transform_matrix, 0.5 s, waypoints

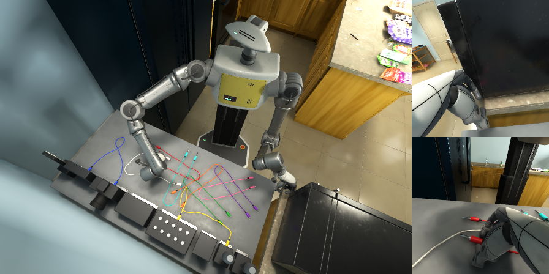R 407 -454 5, -25 -43 -87, -87 49 1, 10, tips 17 32 122, 18 70 123, 7 47 80, -11 44 71. L 519 322 165, 37 1 -93, 1 -100 -1, 9, tips 17 -32 122, 18 -69 123, 7 -47 80, -11 -43 71. Base. Camera 843 -80 1229, -47 -5 -88, -19 98 4
right matrix: -0.424 -0.870 -0.253 0.407 -0.755 0.493 -0.431 -0.454 0.500 0.008 -0.866 0.005; gripper: 0.010; thumb: 0.017 0.032 0.122; index: 0.018 0.070 0.123; middle: 0.007 0.047 0.080; ring: -0.011 0.044 0.071
left matrix: 0.929 0.005 0.371 0.519 0.002 -1.000 0.009 0.322 0.371 -0.007 -0.929 0.165; gripper: 0.009; thumb: 0.017 -0.032 0.122; index: 0.018 -0.069 0.123; middle: 0.007 -0.047 0.080; ring: -0.011 -0.043 0.071
base: 0.000 0.000 0.000

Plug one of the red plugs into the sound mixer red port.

right matrix: -0.421 -0.871 -0.255 0.407 -0.750 0.492 -0.442 -0.453 0.510 0.005 -0.860 0.003; gripper: 0.003; thumb: 0.017 0.037 0.122; index: 0.019 0.064 0.124
left matrix: 0.928 0.005 0.372 0.519 0.004 -1.000 0.004 0.324 0.372 -0.002 -0.928 0.165; gripper: 0.012; thumb: 0.017 -0.033 0.122; index: 0.017 -0.074 0.124
